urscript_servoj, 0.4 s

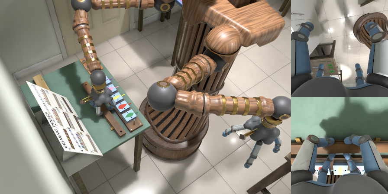R joints 24 95 -114 108 87 -66 -148, 590 -13 29, 0 0 -100, -62 -78 0, 52, tips 0 -36 178, 36 -2 178, -2 35 178, -37 2 178. L joints 15 107 73 133 -114 -91 -17, 148 627 345, 0 0 -100, 68 -74 0, 195, tips 0 110 179, 110 0 179, 0 -110 179, -110 0 179. Torso joints 287. Camera 831 803 1383, -31 -47 -83, -88 48 6
servoj([0.4109, 1.6499, -1.9832, 1.8800, 1.5199, -1.1518, -2.5763]) # right
rq_move(187) # right
set_thumb([0.000, -0.036, 0.178]) # right
set_index([0.036, -0.002, 0.178]) # right
set_middle([-0.002, 0.035, 0.178]) # right
set_ring([-0.037, 0.002, 0.178]) # right
servoj([0.2536, 1.8700, 1.2697, 2.3153, -1.9891, -1.5823, -0.3007]) # left
rq_move(0) # left
set_thumb([0.000, 0.110, 0.179]) # left
set_index([0.110, 0.000, 0.179]) # left
set_middle([0.000, -0.110, 0.179]) # left
set_ring([-0.110, 0.000, 0.179]) # left
set_torso([0.287])

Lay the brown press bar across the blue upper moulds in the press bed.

servoj([0.4177, 1.6866, -1.9585, 1.8967, 1.5586, -1.1646, -2.5811]) # right
rq_move(207) # right
set_thumb([0.000, -0.027, 0.175]) # right
set_index([0.024, 0.002, 0.173]) # right
set_middle([0.002, 0.023, 0.173]) # right
set_ring([-0.024, -0.002, 0.173]) # right
